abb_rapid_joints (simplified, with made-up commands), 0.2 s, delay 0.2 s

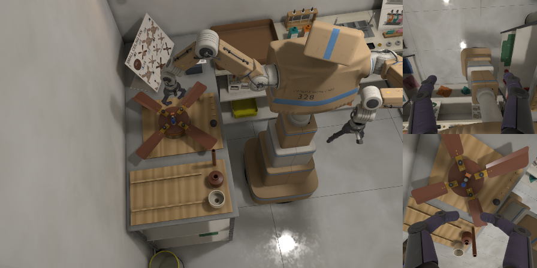R joints 13 139 -105 99 -5 38 -40, -67 -680 324, -1 0 -100, -43 90 0, 35, tips 0 -26 130, 0 25 130. L joints 113 10 -89 118 -84 22 -70, 282 92 363, 0 0 -100, 0 -100 0, 126, tips 0 75 146, 0 -74 147. Torso joints 664. Base. Camera 882 -551 1754, -46 -1 -89, 11 99 -7
T_ROB_R: MoveAbsJ [13.3,139.3,-105.2,99.4,-4.6,37.7,-40.1], v10, fine, tool0;
T_ROB_R: g_MoveTo 35.2;
T_ROB_R: Set_thumb [0.0,-26.4,129.7];
T_ROB_R: Set_index [0.0,25.4,130.1];
T_ROB_L: MoveAbsJ [113.1,9.6,-88.6,117.6,-83.6,22.5,-70.4], v10, fine, tool0;
T_ROB_L: g_MoveTo 126.1;
T_ROB_L: Set_thumb [0.0,74.6,146.0];
T_ROB_L: Set_index [0.0,-74.1,146.5];
Set_torso [664.5];
Set_base [0.0,0.0,0.0];

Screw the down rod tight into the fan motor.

T_ROB_R: MoveAbsJ [-0.9,145.0,-88.3,119.2,0.0,25.5,-66.1], v400, fine, tool0;
T_ROB_R: g_MoveTo 35.8;
T_ROB_R: Set_thumb [0.0,-26.3,129.8];
T_ROB_R: Set_index [0.0,25.7,130.3];
T_ROB_L: MoveAbsJ [113.2,9.5,-88.5,117.8,-83.6,22.5,-70.1], v10, fine, tool0;
Set_base [0.1,0.0,0.0];
